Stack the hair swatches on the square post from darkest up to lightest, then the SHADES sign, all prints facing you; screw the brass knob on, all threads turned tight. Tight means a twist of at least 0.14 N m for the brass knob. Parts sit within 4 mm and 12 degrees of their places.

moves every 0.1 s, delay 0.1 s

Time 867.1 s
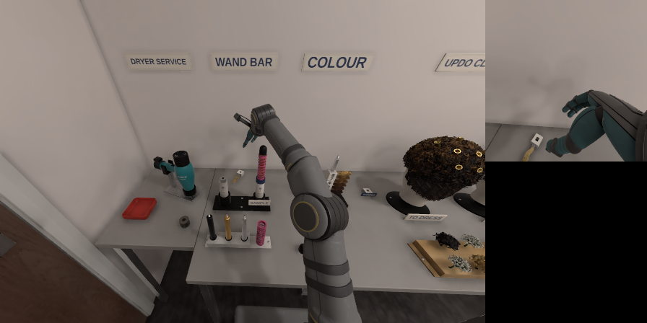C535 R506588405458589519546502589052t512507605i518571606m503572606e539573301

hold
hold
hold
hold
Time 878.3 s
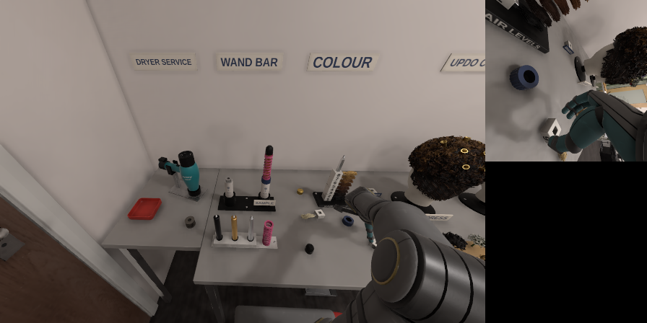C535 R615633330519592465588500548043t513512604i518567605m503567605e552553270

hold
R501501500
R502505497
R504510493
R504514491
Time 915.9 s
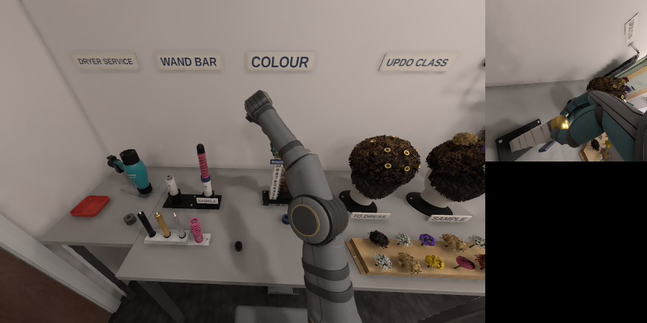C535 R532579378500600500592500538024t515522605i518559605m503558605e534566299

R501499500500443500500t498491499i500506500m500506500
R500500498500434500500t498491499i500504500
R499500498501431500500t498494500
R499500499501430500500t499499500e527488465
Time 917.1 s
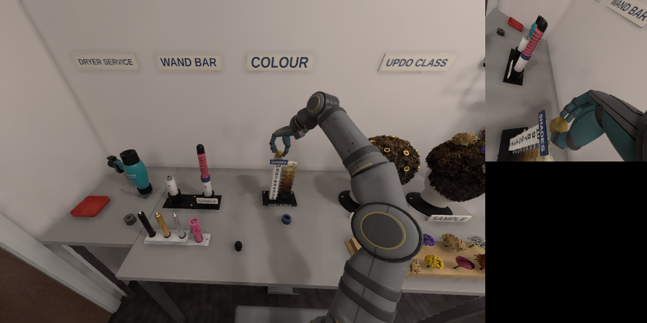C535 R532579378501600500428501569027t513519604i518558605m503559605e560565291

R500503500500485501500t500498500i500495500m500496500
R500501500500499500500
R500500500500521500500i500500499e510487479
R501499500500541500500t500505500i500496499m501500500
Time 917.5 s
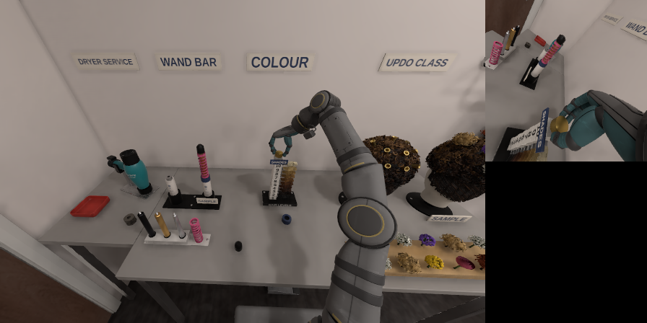C535 R532580378500600500416500555025t513518604i518556606m503556605e559571298

R501500499500557500500t501514497i499491497m500498499
R500500499500565500500t502521494i499486496m500496498
R500501500500569500500t502520494i499486496m500495498
R500501500501570500500t503520494i499485495m500494498
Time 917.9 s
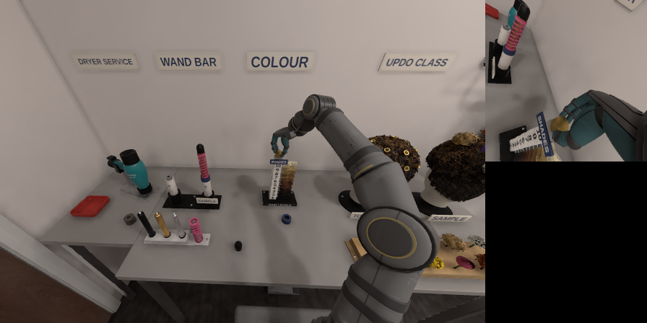C535 R532579378501600499457501591020t511522604i518555605m503555604e559562286

R501500500501570500500
R501500500501570500500t505519494
R501499500501570500500
R501499500501571500500
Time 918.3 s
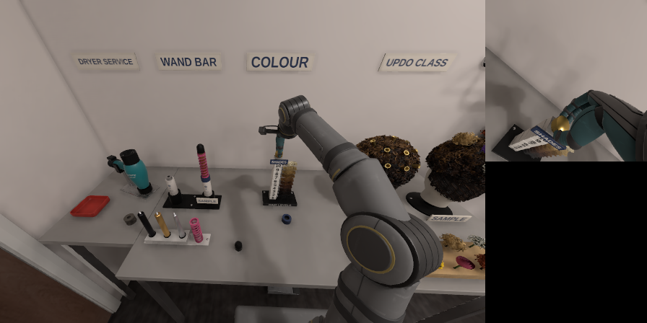C535 R533580378499600498528502596019t511522604i517555605m503554604e548556280

R501499500501571499500
R500499500501568499500t503515496i500488497m501497499
R500500500501553498500t500505499i500496499m500499500
R499500499500534498500t499500500i500501500m500501500
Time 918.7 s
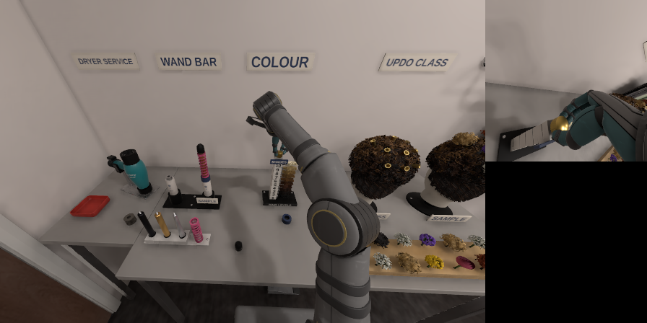C535 R533579378498600500584501555020t512521604i518554605m503554604e540561292

R499500499500516499500i500502500m500502500
R499500499500501500500t501499500i500503500m500502500
R500500499500480500500t501498500i500503500m500503500e519484481
R500500499500459500500t501495500i499506500m500506500
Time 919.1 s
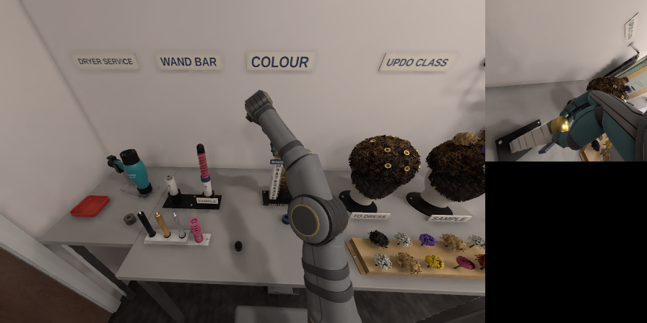C535 R533579378500600500592500538024t511520604i518557605m503556605e534566299

R500499499500443500500t501494500i500507500m500508500
R499500498500434499500
R499500499500431499500
R499500499501430500500e526488467
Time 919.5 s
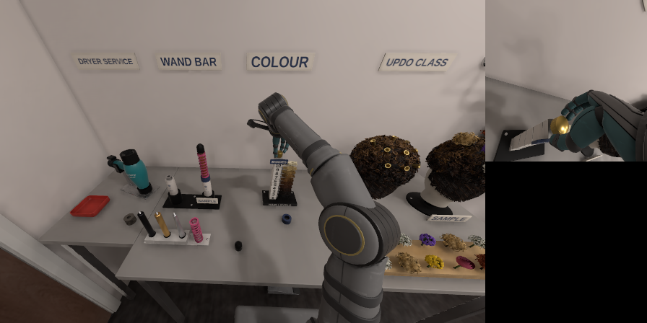C535 R533579378500600499559501581037t512514604i518564605m503564605e543558287

R500500500501430500500
R501499501501430501500
R501498501502430501500
R502497501502430501500t501503500i500497500m500498500
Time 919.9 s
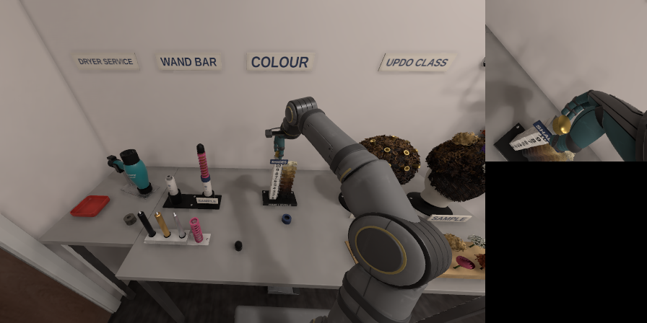C535 R532580378501600498491502600038t512514604i518564605m503565605e551556279

R502497501501429501500t501509500i500492500m500493500
R502498501501433501500t501504500i500496500m500496501
R502501501500449501500t501507499i500497499m500499500
Rt499500500i500498500m500499500
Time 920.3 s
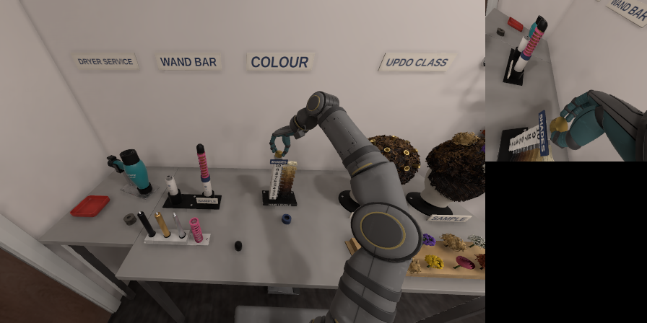C535 R532579378501600500428501569028t513519604i518559605m503560605e560565291

Rt500498500i500496500m500495500
Rm500495500
Rt500498500i500496500m500495500
Rt500505500m500500499
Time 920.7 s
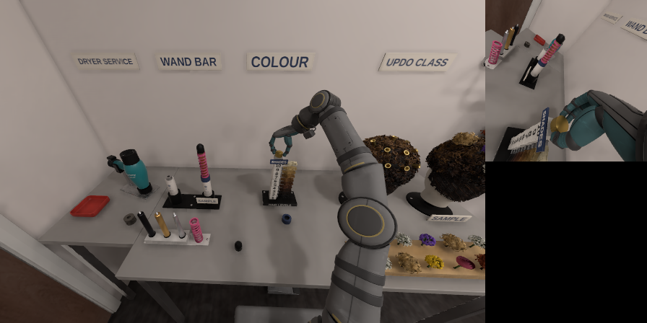C535 R532579378500600500416500555026t513518604i518557605m503556605e559571298

Rt501513498i500493498m500498499
R500499500500509500500t501521495i499488496m501496498
R500499500500527500500t501514496i499491497m501497499e511481471
R500499500500545500500t501515496i499489497m500496499
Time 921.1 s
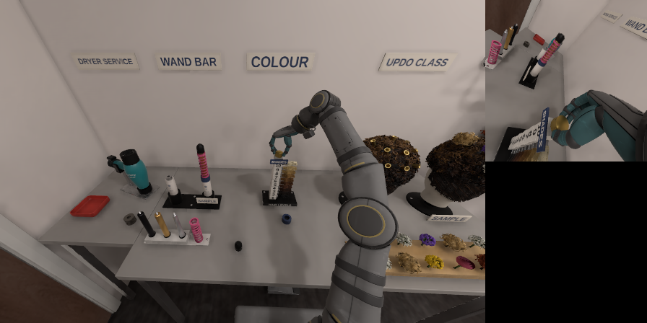C535 R532579378500600499418500557021t513522604i518555605m503555604e559570298

R500500500501558500500
R500500500501564500500m500496499
R500500500501566500500t502516496
R501500500501567501500t502517495i500488496m500495499
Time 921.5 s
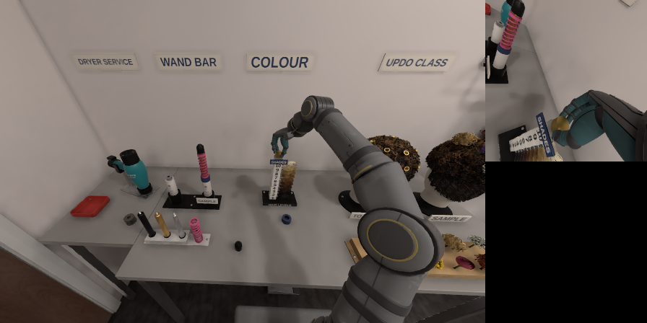C535 R532580378501600499462501592020t512522604i517555605m503555604e559561285

R501500500501567501500t503519494i500487496m500495498
R501499500501568501500t504520493i499486495m500494498
R501499500501568500500
R501499500501568500500i499486495
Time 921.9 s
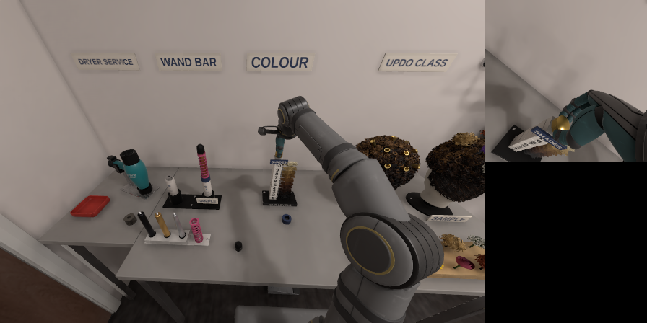C535 R532580378499600499530501596019t512523604i518555605m503555605e547555279

R501499500500568499500
R500499500500560499500t501511497i500492498m500497499
R500499499500543499500t500501500i499500500m501500500
R499499499501525499500t500500499i499502500m500501500
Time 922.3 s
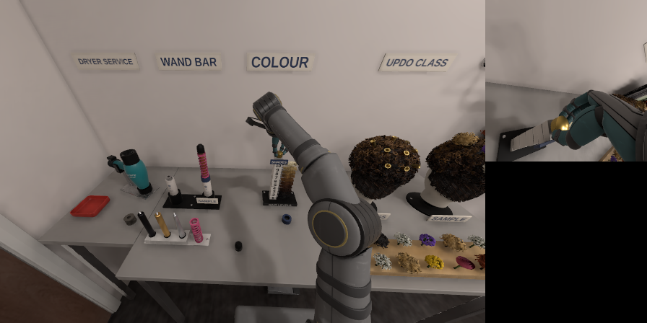C535 R533580378499600499582501557020t512521604i518554605m503554604e540560291

R500499498500510499500t501499500i499502500m500502500
R500499499500494500500t500499500i500502500m500502500e507497495
R500499499500472500500t500498500i500502500m500503500
R500499499500453500500t500494500i500508500m500508500
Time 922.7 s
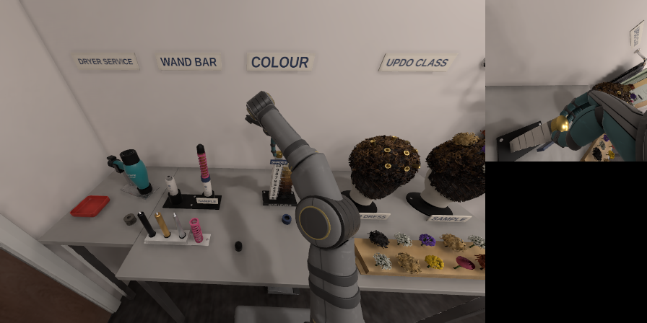C535 R533580378500600500588500548025t512520604i517558605m503557605e536564296

R500499499500441500500m500507500
R500500499500436500500i500505500
R500501500500434500500
R500500500501433500500e527495478
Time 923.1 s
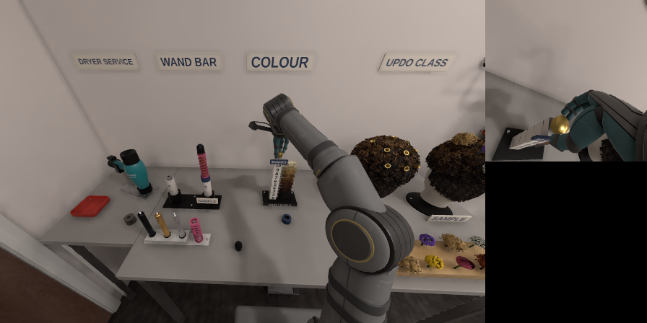C535 R532580378500600499547501588037t512515604i517565606m503564605e544557284

R500499501502433500500
R501498501502432501500
R501497501502432501500
R502497500501432501500t500505501i500495500m500496501
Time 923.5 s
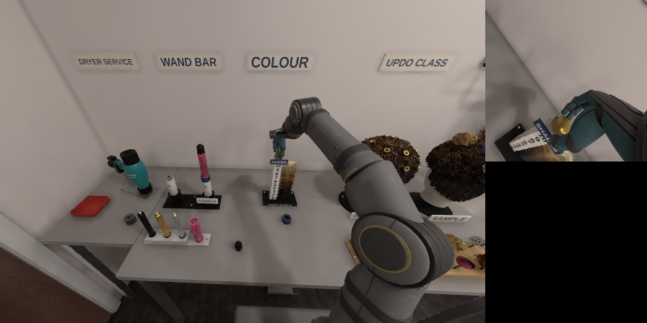C535 R532580378501600499480501598038t512514604i517565606m503564605e552556280

R502498501501433501500t500511501i500489500m500490501
R502500501500441501500t501505500i500497500m500499500
R502502501500458501500t500501500i500498500m500498500
R501503500500476501500t500500499i500496500m500495500
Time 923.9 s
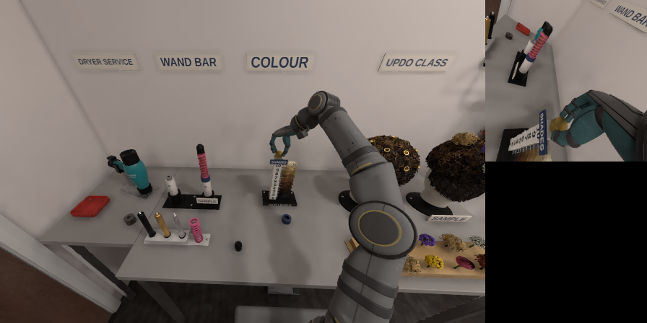C535 R532579378500600500424500565026t513520605i518558606m503559606e560566292

R500502500500490500500t500509498i500493499m500495499
R500500500500507500500t501517496i500488497m500493498
R500499500500528500500t502523493i500485495m501494497e509482471
R500499500500547500500
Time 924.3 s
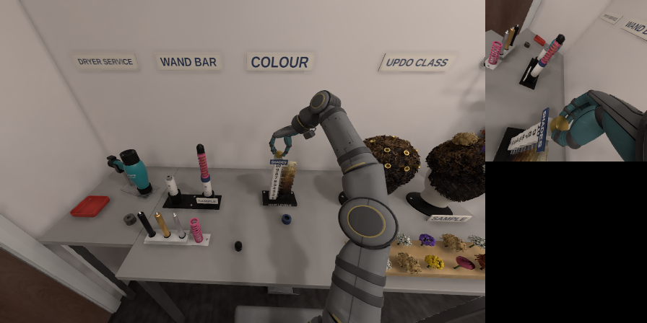C535 R532580378500600500418500557021t513522604i518555605m503555605e559570298

R500499499500559500500t503522493i499486495m500495498
R500500500500564500500
R500500500500566500500
R500500500501567500500
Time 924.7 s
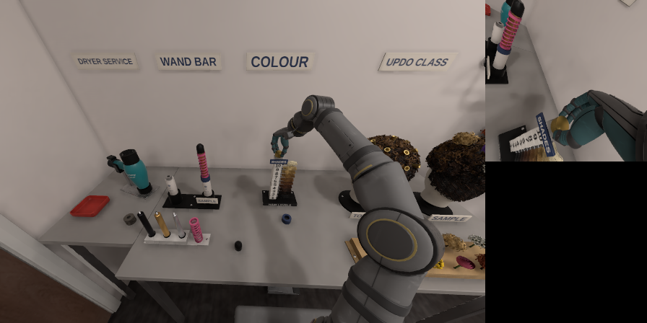C535 R532579378500600499462501593019t511522604i518555605m503554605e558561284

R500499500501567500500
R501499500501567500500
R501499500501568500500t506521493
R501499500501568499500
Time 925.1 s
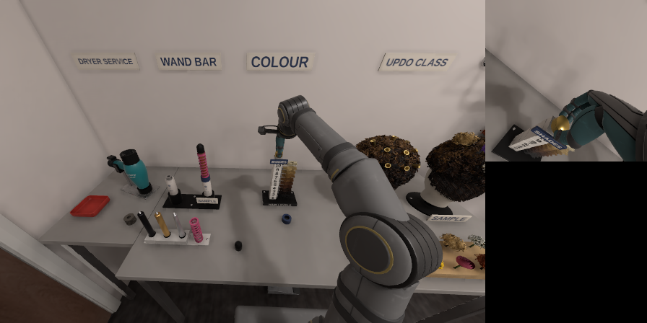C535 R532580378499600499529501596019t510523604i518555605m503555604e547555280

R501498500501568499500
R500499500501560499500t503512497i499492498m500497499
R500499499500544499500t499501500i500499500m500499500
Rt499500500i500501500m500501500
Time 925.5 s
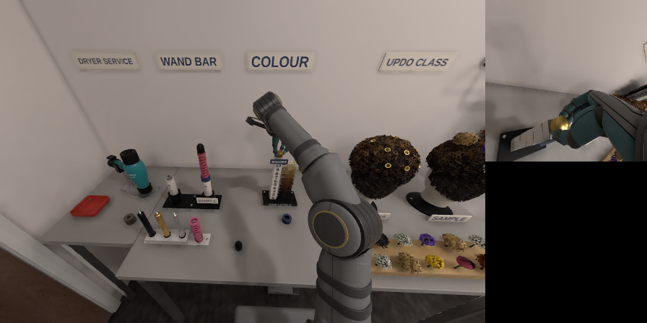C535 R533579378499600500582501557020t512522604i518555605m503554605e540560291

R500500499500511499500t500499500i500502500m500502500
R500500499500494499500t501499500i500502500m500503500
R500500500500472499500t501498500i500502500m500503500e521483475
R500500500500453500500t501493500i500507500m500507500
